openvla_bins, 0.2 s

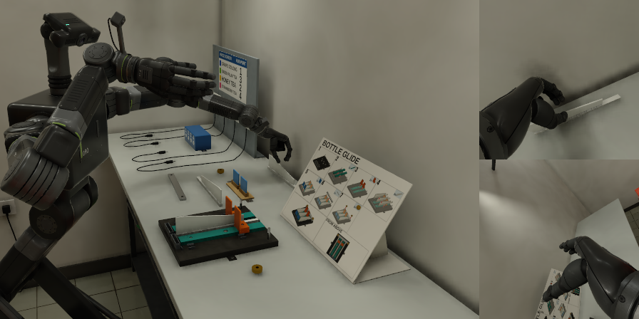R -87 -194 1018, 89 -3 45, 42 40 -81, 96, tips 15 -12 123, 21 106 124, 4 106 125, -13 107 122, -28 104 102. L 172 -3 1839, 18 97 15, -91 22 -35, 21, tips 15 -29 124, 24 -64 125, 6 -65 126, -10 -40 66, -21 -39 60. Base. Camera 721, 2 -94 -35

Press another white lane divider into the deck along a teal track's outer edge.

128 128 128 128 128 128 255 128 128 128 128 128 128 128 128 128 128 128 128 128 128 128 129 142 132 128 128 128 55 128 128 128 128 128 128 128 128 128 128 128 128 128 128 128 128 128 128
